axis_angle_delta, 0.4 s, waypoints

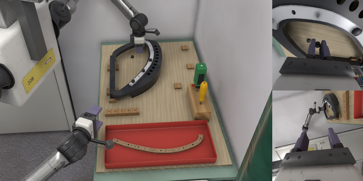R 344 -69 243, 5 99 -14, -1 -14 -99, 60. L 292 571 88, 0 0 -100, 37 -93 0, 16. Base. Camera 738 -718 1084, -25 68 -69, 95 33 -2

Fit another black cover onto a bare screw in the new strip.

right position: 0.0 0.0 0.0
left position: 5.3 3.5 3.1; rotation: -0.69 0.71 0.12 0.1; gripper: 0.0
base: 0.0 0.0 0.0
